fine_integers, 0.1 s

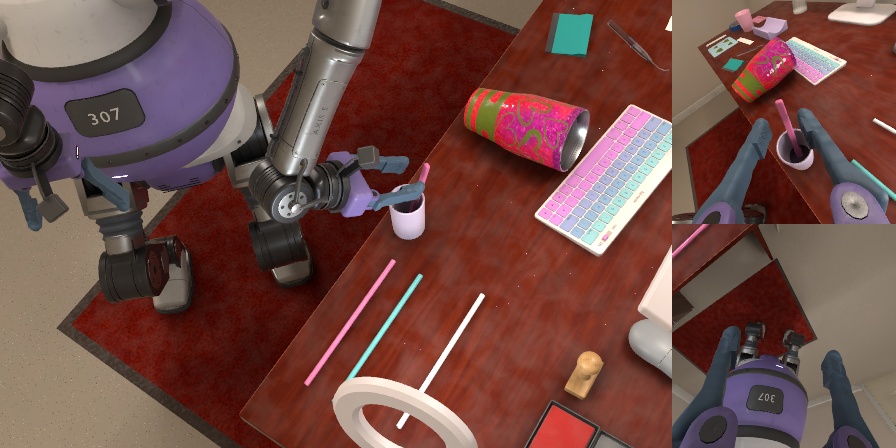R 445 14 301, 0 0 -100, 0 -100 0, 100. L 400 443 138, -22 83 -50, 97 24 -3, 34. Camera 1028 349 1073, -53 -2 -85, 18 98 -13
44462,1423,30059,-31413,8,23,10000,39964,44258,13778,-13656,-17142,-7478,3442

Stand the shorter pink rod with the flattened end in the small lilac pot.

44458,1421,30066,-31412,8,21,10000,40534,42102,16148,-13655,-17143,-7479,6042
